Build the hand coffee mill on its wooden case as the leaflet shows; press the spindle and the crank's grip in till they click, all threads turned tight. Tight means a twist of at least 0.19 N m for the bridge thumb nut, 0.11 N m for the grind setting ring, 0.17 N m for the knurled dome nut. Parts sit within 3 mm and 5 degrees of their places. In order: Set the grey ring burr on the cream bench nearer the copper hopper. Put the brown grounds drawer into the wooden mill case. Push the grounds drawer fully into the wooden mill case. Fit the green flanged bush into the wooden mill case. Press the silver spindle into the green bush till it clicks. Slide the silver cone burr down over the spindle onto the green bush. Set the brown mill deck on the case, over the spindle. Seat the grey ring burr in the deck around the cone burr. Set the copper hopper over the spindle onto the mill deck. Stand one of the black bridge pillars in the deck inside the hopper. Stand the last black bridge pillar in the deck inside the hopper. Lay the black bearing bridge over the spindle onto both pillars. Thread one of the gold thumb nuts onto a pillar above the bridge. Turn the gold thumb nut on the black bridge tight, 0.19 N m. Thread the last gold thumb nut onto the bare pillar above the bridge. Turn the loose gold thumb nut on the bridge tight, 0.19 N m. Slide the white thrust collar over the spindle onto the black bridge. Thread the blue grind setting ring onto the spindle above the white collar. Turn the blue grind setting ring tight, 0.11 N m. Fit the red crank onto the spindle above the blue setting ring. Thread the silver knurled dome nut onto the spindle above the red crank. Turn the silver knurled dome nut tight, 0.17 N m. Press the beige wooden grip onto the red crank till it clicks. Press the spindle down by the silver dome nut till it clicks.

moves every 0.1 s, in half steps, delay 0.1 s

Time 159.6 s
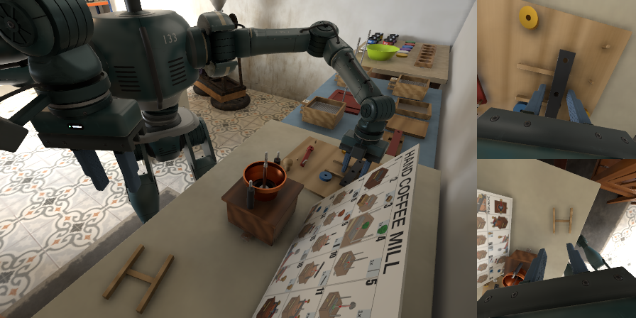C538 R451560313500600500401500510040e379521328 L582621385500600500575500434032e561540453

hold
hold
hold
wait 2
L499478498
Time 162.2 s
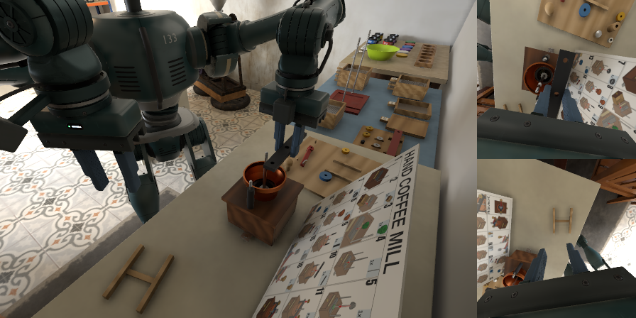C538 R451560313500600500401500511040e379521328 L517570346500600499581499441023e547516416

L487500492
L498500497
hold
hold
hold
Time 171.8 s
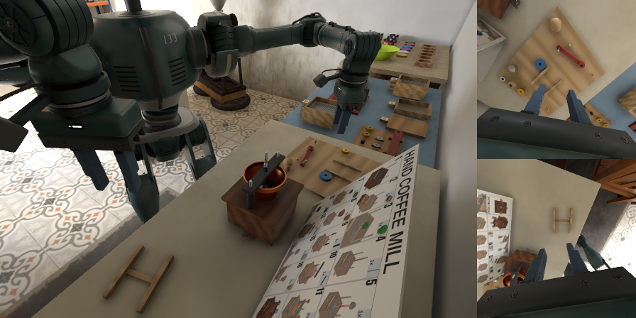C538 R451560313500600500401500511040e379521328 L571590402500600500495500600042e557540475

L570570562500418497500
L562574554500428497500
L546566539502452499500
L531552525500478500500
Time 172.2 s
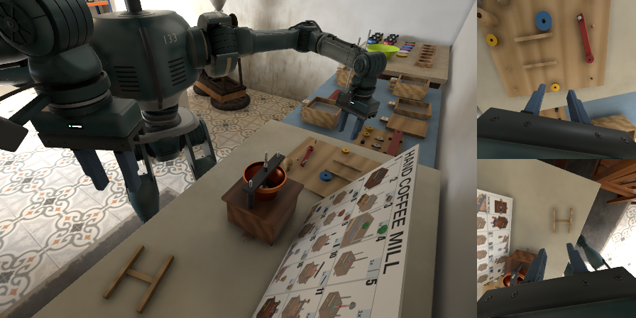C538 R451560313500600500401500511040e379521328 L584605413500600500447500585042e555545481

L515532511499494498500
L506516505
hold
hold
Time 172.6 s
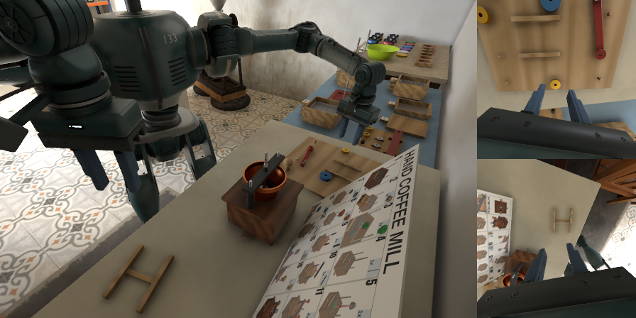C538 R451560313500600500401500511040e379521328 L586609414500600500445500583042e554545482

hold
L500500500
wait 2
L503516500
L506532501501498502500
L505542504
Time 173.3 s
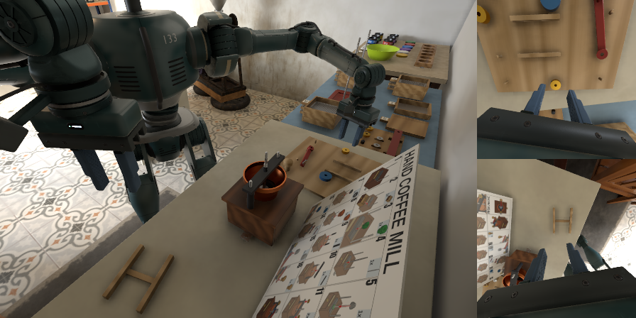C538 R451560313500600500401500511040e379521328 L587612414500600500444500583042e555545481

L504542502
L501540502
L500534500
L500522500
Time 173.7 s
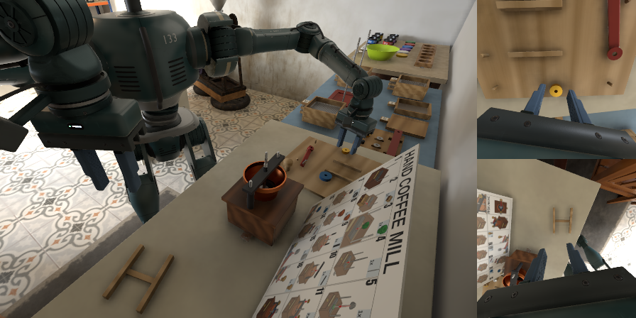C538 R451560313500600500401500510040e379521328 L587621415499600500444499583042e555544479

hold
hold
L500498500500500500460
L500498500500500500460
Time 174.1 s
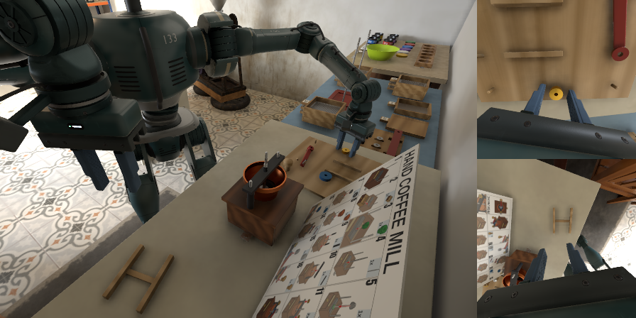C538 R451560313500600500401500511040e379521328 L587622415500600500444499583036e556544479

L500500500500500500464
hold
hold
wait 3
L502482499
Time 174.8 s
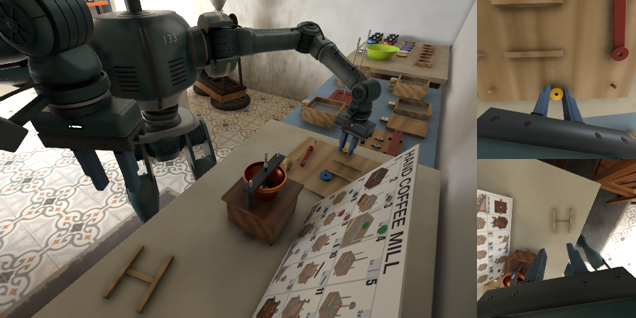C538 R451560313500600500401500511040e379521328 L587622415500600500444499583023e556544479

L501460494
L498440474499502498500
L493434453
L483432433500504500500
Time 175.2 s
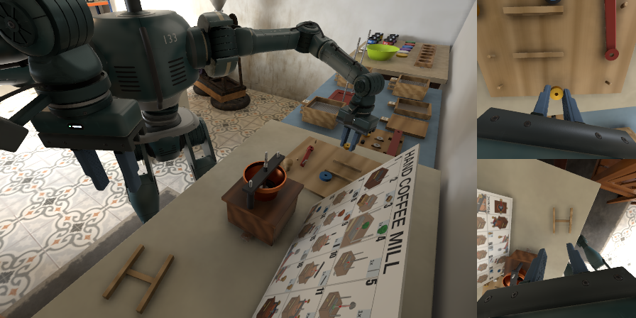C538 R451560313500600500401500511040e379521328 L587613411500600500445500583023e556543478

L473434423501508502500
L463440418500508500500
L455446419500508500500
L448450419500510500500
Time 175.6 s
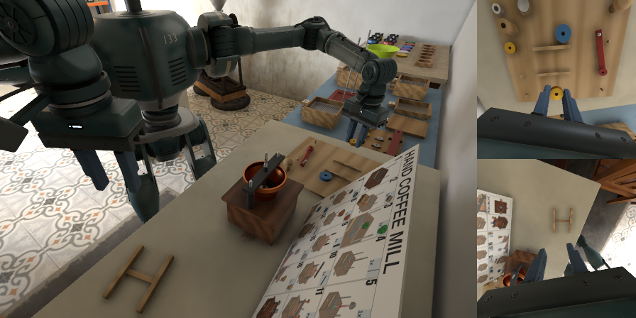C538 R451560313500600500401500511040e379521328 L581600396500600500449500586023e559538466

L442454421500510500500
L438458422498510501500
L434462424498510501500e500468436
L431466426500510500500e496468431
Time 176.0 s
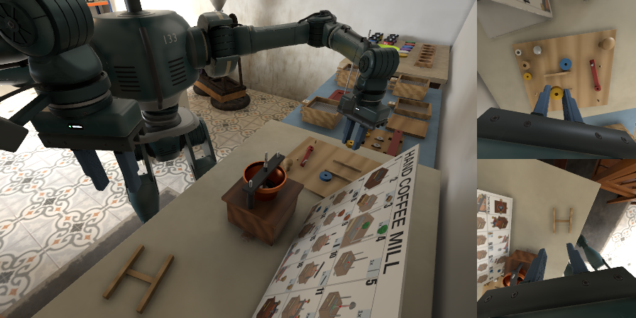C538 R451560313500600500401500511040e379521328 L568590379500600500455500589023e560532452

L427468427500510500500e492468429
L424470430500512500500e489474431
L422472431498512501500e485474429
L417476434498510501500e481474430
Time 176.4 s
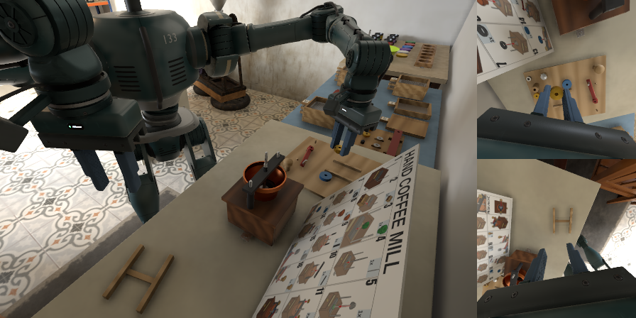C538 R451560313500600500401500511040e379521328 L551583363500600500463500593023e558526437

L416478435500510500500
L413480439500510500500
L409482443500510500500
L407486447498508501500
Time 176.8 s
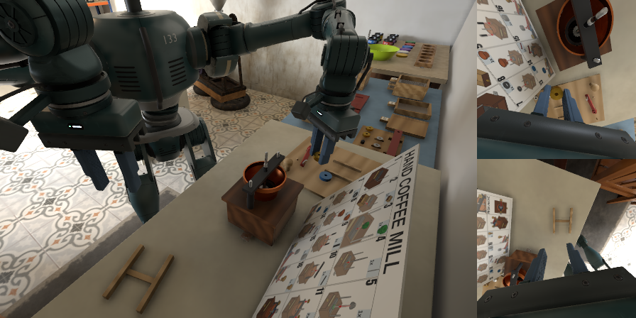C538 R451560313500600500401500511040e379521328 L535579352500600501469499595023e552522422

L405490451498508501500e462480434
L404494457500508500500
L408496463500506500500
L426498473
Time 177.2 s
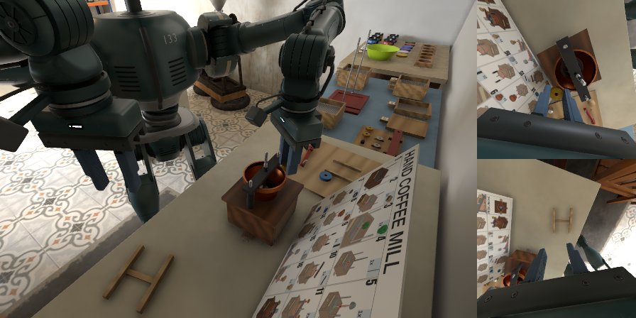C538 R451560313500600500401500511040e379521328 L515577342500600501475499597023e544519409

L448500483498502501500
L471500491
L488500497
L496500498
